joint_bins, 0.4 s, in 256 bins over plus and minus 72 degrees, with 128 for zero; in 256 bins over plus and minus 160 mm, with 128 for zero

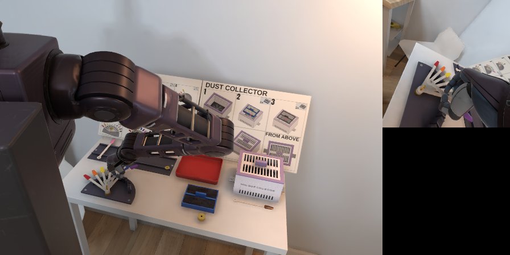R joints 33 49 -83 111 17 -39 40, 363 -89 51, -1 0 -100, 74 67 -1, 0, tips 15 31 90, 16 47 91, 6 36 56, -8 33 50, -17 32 46. Torso joints 811. Base. Camera -359 -264 722, 83 -8 -55, -7 -100 5

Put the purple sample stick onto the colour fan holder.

128 130 126 126 126 138 123 0 128 128 128 128 128 128 128 128 128 128 128 128 128 128 128 128 128 128 128
